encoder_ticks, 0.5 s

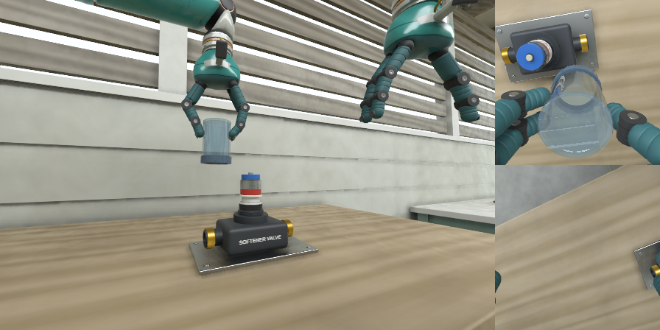R joints 143 85 -87 103 118 -103 -40, 458 -268 1074, 0 0 -100, 0 100 0, 126, tips 0 -75 146, 12 74 147, -12 74 147. L joints 140 41 -84 65 -66 102 154, 561 42 1066, -1 1 -100, -15 99 1, 44, tips 0 31 145, 12 -31 146, -12 -31 147. Torso joints 380. Base. Camera 183 -4 981, 100 -4 5, -4 -100 0
3670,3018,1059,3221,3391,879,1596,126,0,-75,146,12,74,147,-12,74,147,3638,2519,1098,2789,1292,3205,3804,44,0,31,145,12,-31,146,-12,-31,147,380,0,0,2048

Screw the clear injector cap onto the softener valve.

3670,3018,1059,3221,3391,880,1596,126,0,-75,146,12,74,147,-12,74,147,3645,2489,1100,2776,1300,3197,3853,30,0,11,139,12,-15,142,-12,-14,143,380,0,0,2048
